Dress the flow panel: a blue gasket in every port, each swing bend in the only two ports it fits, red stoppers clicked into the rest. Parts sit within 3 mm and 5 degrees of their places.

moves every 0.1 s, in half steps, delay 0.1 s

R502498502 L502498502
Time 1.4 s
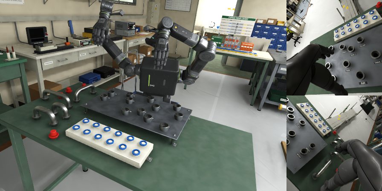C526 R445553542500600500485500401096t515488623i521606624m504606625r487607622l472604602e428557620 L525569502500600500516500599096t515512623i521394624m504394625r487393622l472396602e603551533

B504500499
B514501498
B528503496
B540504495
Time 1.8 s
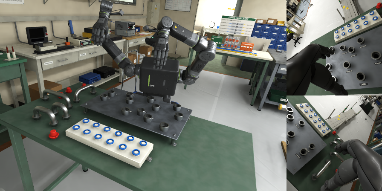C526 R444553539500600500484500401096t515488623i521606624m504606625r487607622l472604602e428557615 L524568498501600499516500599096t515512623i521394624m504394625r487393622l472396602e602551526

B549504494
B553504493
B554504493
B551504493
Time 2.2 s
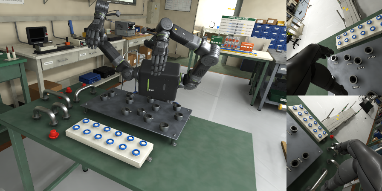C526 R441554516500600501482501402096t515488623i521606624m504606625r487607622l472604602e426557594 L520569474501600500518499598096t515512623i521394624m504394625r487393622l472396602e598551503

B544504494
B534503495
R506494509 B521502497
B507500499
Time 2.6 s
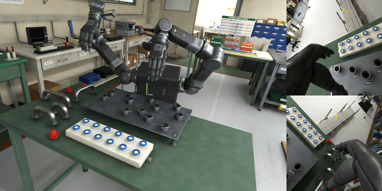C526 R438554501500600501480501402096t515488623i521606624m504606625r487607622l472604602e424557581 L517570458501600501520499598096t515512623i521394624m504394625r487393622l472396602e595551487

hold
hold
hold
hold
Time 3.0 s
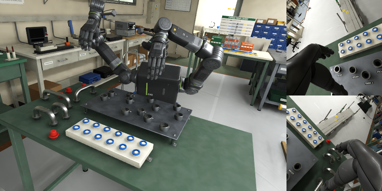C526 R438553504500600500480500402096t515488623i521606624m504606625r487607622l472604602e424557581 L517569460501600500520500598096t515512623i521394624m504394625r487393622l472396602e595551487

hold
hold
hold
hold
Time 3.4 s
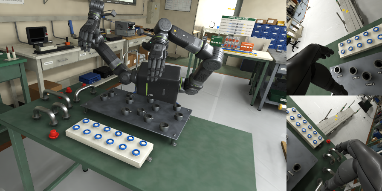C526 R438553502500600500480500402096t515488623i521606624m504606625r487607622l472604602e424557581 L517569459501600500520500598096t515512623i521394624m504394625r487393622l472396602e595551486

hold
hold
hold
Rr500498500
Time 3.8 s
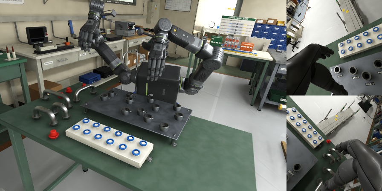C526 R438553502500600500480501402096t515488623i521606624m504606625r487607622l472604602e424557581 L517569459501600500520500598096t515512623i521394624m504394625r487393622l472396602e595551486

Ri501500500m501500500r500475500l501490505
Ri502500500m502500500r501445484l504460505
Rr502440459l507438484
Ri502500500r503461446l506447457
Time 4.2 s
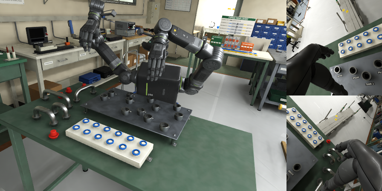C526 R438553503500600500480500402096t515488623i523605624m506606625r488554606l476564607e424557581 L517569459501600500520500598096t515512623i521394624m504394625r487393622l472396602e595551487

Rr502486464l503474456
Rl500497472
Rr500500498l500500492
Rr500500496l500501496
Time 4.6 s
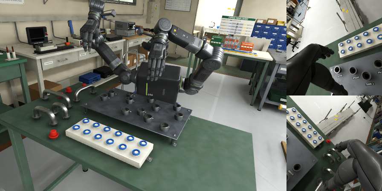C526 R438553503500600500480500402096t515488623i524605624m506606625r490540570l478539562e424557581 L517569459501600500520500598096t515512623i521394624m504394625r487393622l472396602e595551487

R504496501498500498500
R506496501495502493500r500500498
R510496500492502487500r500500499e496508511
R514496500488504478500e495512517
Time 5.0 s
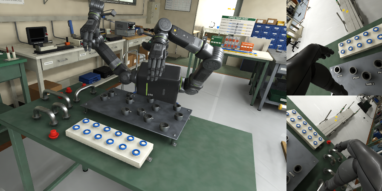C526 R439553502505600497480498402096t515488623i524605624m506606625r490540567l478539560e424558582 L517569459501600500520500598096t515512623i521394624m504394625r487393622l472396602e595551487

R518494499485506470500e491518520
R522490498481506461500e485524523
R526484500480506451500e484530527
R529476501478508441500e483536529
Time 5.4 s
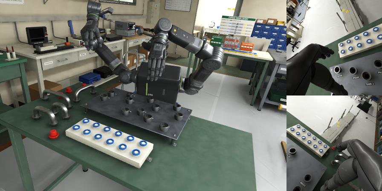C526 R444551501530594485474493404096t515488623i524605624m506606625r490540566l478539560e421562586 L517569459501600500520500598096t515512623i521394624m504394625r487393622l472396602e595551487

R531468503477508433500e481542530
R533458505477506421500e479548530
R532446509479504410500e476554528
R525436514483502399500e476558524
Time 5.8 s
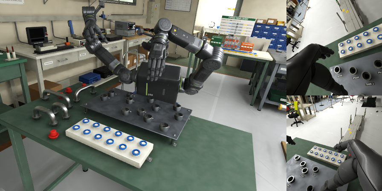C526 R451543501571563470466494406096t515488623i524605624m506606625r490540566l478539560e418571592 L517569459501600500520500598096t515512623i521394624m504394625r487393622l472396602e595551486

R515424520486498389500e473564521
R504414524492492380500e472570515
R486410529497484373500e470570505
R466412528505476368500e471572497
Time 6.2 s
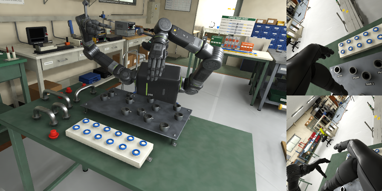C526 R453524505595490472474514405096t515488623i524605624m506606625r490540566l478539560e412584595 L517569459501600500520500598096t515512623i521394624m504394625r487393622l472396602e595551486

R447418525512466362500e472572488
R430430516521456357500
R417448499527446356500
R413472478535436356500
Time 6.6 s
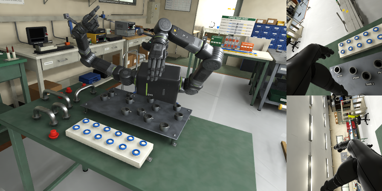C526 R438507509551415487524529407096t515488623i524605624m506606625r490540566l478539560e407598592 L517569459501600500520500598096t515512623i521394624m504394625r487393622l472396602e595552486

R421498452542428359500
R439524427548422360500
R468550406553420368500
R502572388562418374500
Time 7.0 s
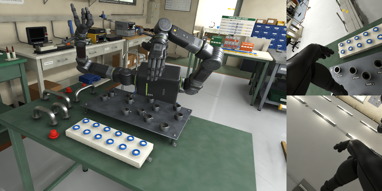C526 R421511495472412462582499443096t515488623i524605624m506606625r490540566l478539560e402607581 L517569459501600500520500598096t515512623i521394624m504394625r487393622l472396602e595551486

R542590384568420381500e486512427
R577608388575426388500e491498433 Le498498500
R603620402580434398500e494486436
R618632414588444405500e500476437 Le498500498
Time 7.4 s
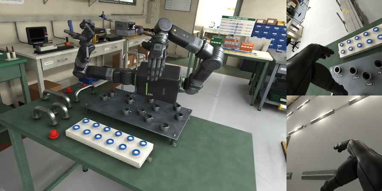C526 R433534470459475412583450475096t515488623i524605624m506606625r490540566l478539560e400608567 L517569459501600500520500598096t515512623i521394624m504394625r487393622l472396602e595551487

R612636429592458416500e502470439 Le498502498
R595628448588474429500e505464446 Le496504499
R579620465583486440500e509460454 Le496502501
R565608479579498449500e510458462 L503496504
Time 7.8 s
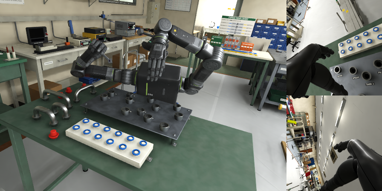C526 R453564458484547413558433453096t515488623i524605624m506606625r490540566l478539560e401601556 L517569459501600500520500598096t515512623i521394624m504394625r487393622l472396602e595551486

R556600495576506457500e513454466
R548592506571512466500e512454474
R539584516566518473500e515452477
R528572524559522478500e515456481
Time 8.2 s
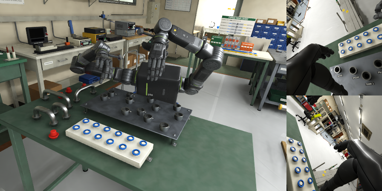C526 R463585460496585447537452421096t515488623i524605624m506606625r490540566l478539560e404592550 L517569459501600500520500598096t515512623i521394624m504394625r487393622l472396602e595551487

R521562529554524483500e515460483
R513552530549524488500e514464488
R509542531543524491500e515464491
R505532530536524494500e513466496
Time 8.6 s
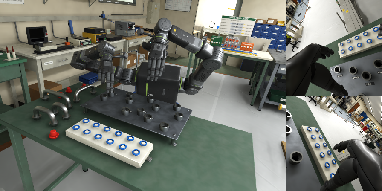C526 R466597466500598479519480404096t515488623i524605624m506606625r490540566l478539560e407584548 L517569459501600500520500598096t515512623i521394624m504394625r487393622l472396602e595551487

R503526528530522497500e512470498
R500520524524520498500e510478496
R499514518518516499500e508484497
R500508514512510500500e506488499
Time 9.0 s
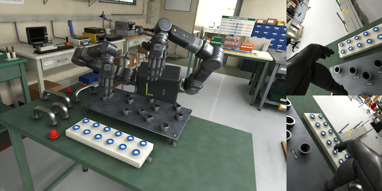C526 R466602472500600497504497400096t515488623i524605624m506606625r490540566l478539560e408580548 L517569459501600500520500598096t515512623i521394624m504394625r487393622l472396602e595551487

R502504510506506501500
hold
hold
hold
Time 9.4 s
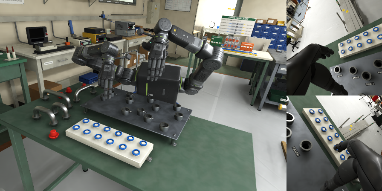C526 R466603473500600500502500400096t515488623i524605624m506606625r490540566l478539560e409579548 L517569459501600500520500598096t515512623i521394624m504394625r487393622l472396602e595551487

hold
hold
R504496501
hold
hold
R502496502
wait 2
R498496488t500503501i500494501m500497500 L524498498
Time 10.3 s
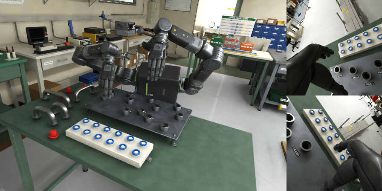C526 R466602473500600500502500400096t515488623i524605624m506606625r490540566l478539560e409578548 L517569459501600500520500598096t515512623i521394624m504394625r487393622l472396602e595551487

R493496471t500508501i500489501m500492500e501512471 L552498494
R485510444502498500500t500512501i500486501m500488500e500526453 L585498486
R479528420t500511501i500488500m500488500e501530447 L602498481
R472542405500498500500t500512500i500489500m500488500e506524450 L614498479
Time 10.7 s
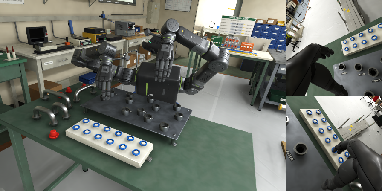C526 R463605463500600501503501400079t515499624i524591626m506595625r490540566l478539560e409582540 L531569457500600500520500598096t515512623i521394624m504394625r487393622l472396602e608554486

R470546404498498500500t500512500i500489500m500488500e509520454 L616498481
R470546406t500511500i500489500m500488500e513516453 L614498481
R470546404498496500500t500511500i500496500m500488500e516516449 L614496481
R470548402t500503500i500495500m501495500e521514444 L616498481
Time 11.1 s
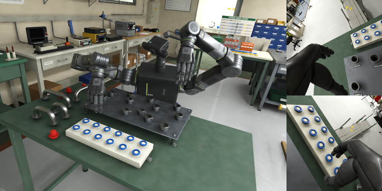C526 R457614443501600501505501400052t515512625i524578626m506580625r490540566l478539560e412585531 L553569452500600500520500598096t515512623i521394624m504394625r487393622l472396602e626561488

R470550404t500503500m501496500 L616498481500500500500
R473548411498498502500t500503500m500498500 L616498479
R477544425 L614498479e565540524
R484536450498498500500t500506499i500496499m500496499r500500499l501500499 L612498482e559536527
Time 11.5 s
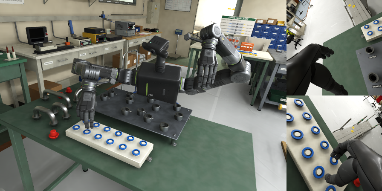C526 R451624425500600501506501400045t515516625i524576626m506576625r490540566l478539560e416589520 L576569447500600500520500598096t515512623i521394624m504394625r487393622l472396602e640569492

R490526473t500501500i500500499m500499500r500501500l501500500 L607498484e551534526
R494512491i500501500m500501500 L589498487
Rt500499500 L563498490
R500498500m500501500 L532498495
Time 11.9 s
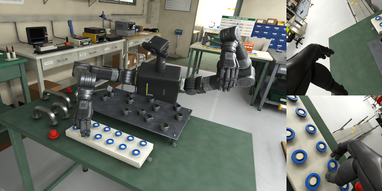C526 R450628422500600501507501400043t515518624i524576625m506576625r490541566l479539560e417591518 L594569444500600500520500598096t515512623i521394624m504394625r487393622l472396602e649575496

L510498500
hold
hold
hold
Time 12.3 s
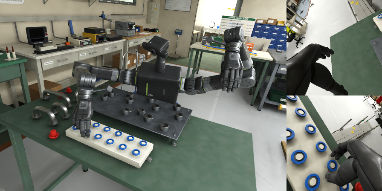C526 R450628421500600500507500400043t515518624i524576625m506576625r490541566l479539560e417591518 L595569444500600500520500598096t515512623i521394624m504394625r487393622l472396602e649575496

hold
R498498502 L499496504
hold
hold
R498496502 L500496502
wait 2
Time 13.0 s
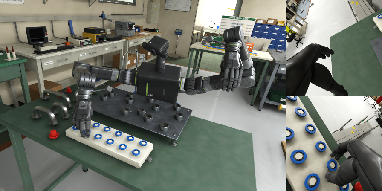C526 R449628421500600500507500400043t515518624i524576625m506576625r490541566l479539560e417591518 L595569444500600500520500598096t515512623i521394624m504394625r487393622l472396602e649575496

R500498502t500505500i500494500m500495500
R500500502t500511500i500489500m500489500
Rt500512500i500488500m500488500
Rt500510500i500494500m500495500
Rt500500499i500499500
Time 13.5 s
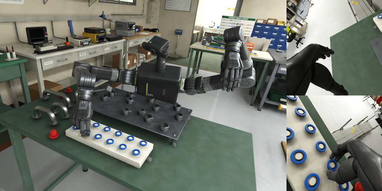C526 R449628421500600500507500400027t515525625i524566626m506567626r490541566l479539560e417591518 L595569444500600500520500598096t515512623i521394624m504394625r487393622l472396602e649575496

Rt500506498i499498499m500497498r500500499l500500499
Rt501511497i499494498m500494497r500500497l500500497
R500494502t501515496i499493498m500493497
R503476506r500500497
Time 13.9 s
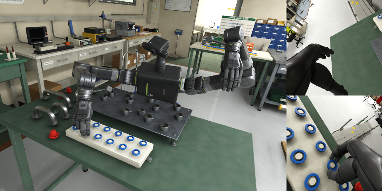C526 R449628421500600500507500400025t515526624i524566625m506567625r490541564l479539558e417591518 L595569444500600500520500598096t515512623i521394624m504394625r487393622l472396602e649575496

R514456510500496500500r500500497l501500498
R545444527500484500500i499493498m499493498l501501498
R580444546500472500500r500500497l501501498e507472507
R601456558500466500500r500500497l500500498e505478505
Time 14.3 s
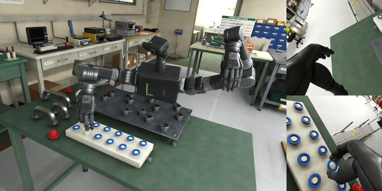C526 R457619426500600500516500401025t515527624i524565625m506567625r491541561l479540555e418587518 L595569444500600500520500598096t515512623i521394624m504394625r487393622l472396602e649575496

R605468562500464500500e506484501
R605478562500462500500r499500497l500500498e508488497
R607482561500462500500
R603480560500464500500
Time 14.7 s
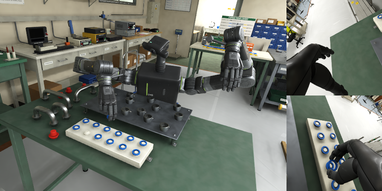C526 R479614438499600500541500409025t515527624i524565625m506567625r490540558l479540553e419584518 L595569444500600500520500598096t515512623i521394624m504394625r487393622l472396602e649575496

R599484559502464500500t501513497r500501499l500501498
R607484561502462500500
R617488568500460498500e532486470
R625492573500458498500r500501499l500501499e538480470
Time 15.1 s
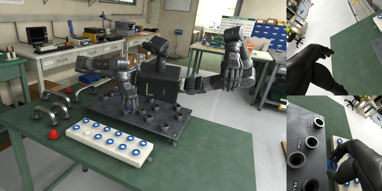C526 R500612450499600500563501422025t515526624i524565625m506567625r490541557l478541551e424582514 L595569444500600500520500598096t515512623i521394624m504394625r487393622l472396602e649575496

R625494573500458498500
R614500566500460500500
R601502560500464500500
R599504559502464498500e552492461
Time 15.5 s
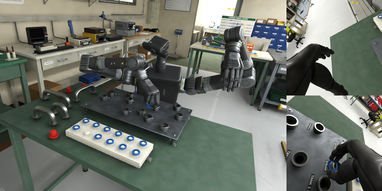C526 R524611463499600500582501442025t515526624i524565625m506567625r490542556l478542551e433578506 L596569444500600500520500598096t515512623i521394624m504394625r487393622l472396602e649575496

R603504562502462498500
R606506564500464500500
R603508560500466500500
R599510557500466498500e573496464
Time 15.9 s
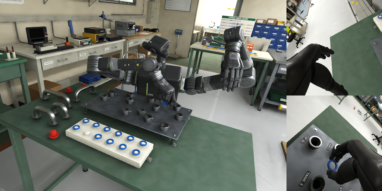C526 R545613475499600500593501464025t515526624i524565625m506567625r490542556l478542551e447577498 L596569444500600500520500598096t515512623i521394624m504394625r487393622l472396602e649575496

R588512552500470498500e570500468
R563514540500478498500e555502477
R536516522500488500500
R512510510
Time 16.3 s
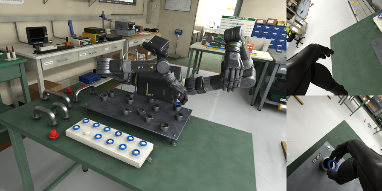C526 R559616482499600500598501480025t515526624i524565625m506567625r490542556l478542551e458576493 L596569444500600500520500598096t515512623i521394624m504394625r487393622l472396602e649575496

hold
R498498502500500498500
hold
hold
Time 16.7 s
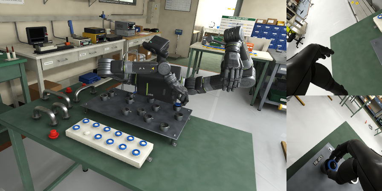C526 R559617482500600500598500480025t515526624i524565625m506567625r490542556l478542551e458577493 L596569444500600500520500598096t515512623i521394624m504394625r487393622l472396602e649575496

R498498502
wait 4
R496498503
hold
hold
hold
R499500504
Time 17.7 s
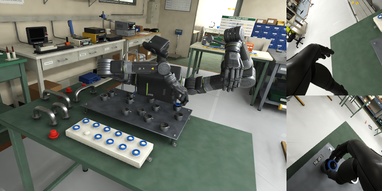C526 R559617482500600500598500480025t515526624i524565625m506567625r490542556l478542551e458577493 L596569444500600500520500598096t515512623i521394624m504394625r487393622l472396602e649575496

R499500506
hold
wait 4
R498496502500498500500t500507499i499497499m500496499r500501500
R498496502500496500500t501500500i500499500m500499500r500500499
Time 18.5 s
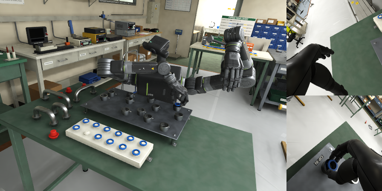C526 R559617483500600500598500480025t515526624i524565625m506567625r490542556l478542551e458577493 L596569444500600500520500598096t515512623i521394624m504394625r487393622l472396602e649575496

R498498502500496500500t500499500i500501500m500501500r500499500
Rt500499500i500502500m500502500r500499500
Rt500499500i500503500m500503500
R498496502t500498500i500503500m500503500
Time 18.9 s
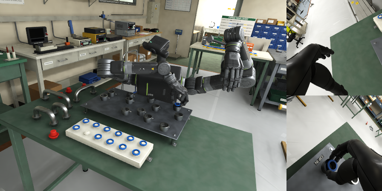C526 R559617483500600500598500482029t515524624i524567625m506569625r490541556l478542551e458578493 L596569444500600500520500598096t515512623i521394624m504394625r487393622l472396602e649575496

R498490502t500494500i500508500m500506500r500499502l500499503
R496484501m500506500r500499506
R490478491500502500500r500499505l501498506
R482476477500506500500m501502500l500499503
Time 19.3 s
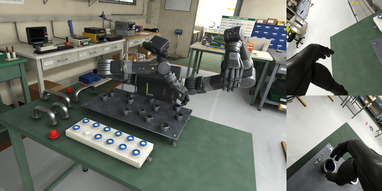C526 R559615483500600500598500482041t515519624i524575625m506575625r490540560l478541553e458577493 L596569444500600500520500598096t515512623i521394624m504394625r487393622l472396602e649575496

R465478447500516500500r500501504
R448480419500526500500r500500504l500500502e473500510
R433484400500532500500r500501503e463506512
R430488392500534500500r500500502e467506511
